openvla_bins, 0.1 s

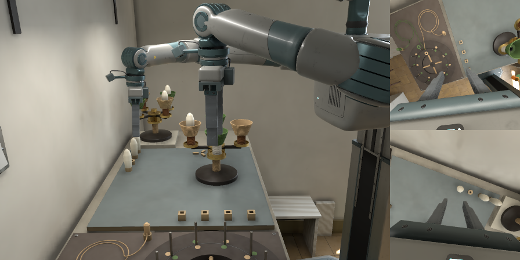R -213 3 1239, -4 95 30, -17 -30 94, 49. L 48 11 819, 3 95 31, 21 -31 93, 70. Base. Camera 564, -3 -95 -31

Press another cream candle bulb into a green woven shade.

124 134 131 128 128 128 98 128 128 128 128 128 128 139 128 128 128
